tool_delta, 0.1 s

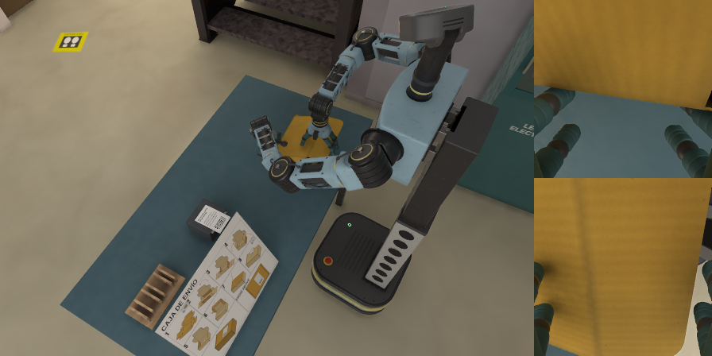R 164 1185 912, 6 100 -2, 89 -6 -44, 112, tips 18 -66 131, 19 66 131, -19 66 131, -19 -66 131. L -30 1277 974, 14 95 28, -42 31 -85, 70, tips 18 43 131, 19 -43 131, -19 -43 131, -19 42 131. Base. Camera 2121, -3 84 54, 100 4 0

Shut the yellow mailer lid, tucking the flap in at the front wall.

R501497496488500499500i500500500m500500500r500500500 L500500500500500500499t500500500i500500500m500500500r500500500 B500500500
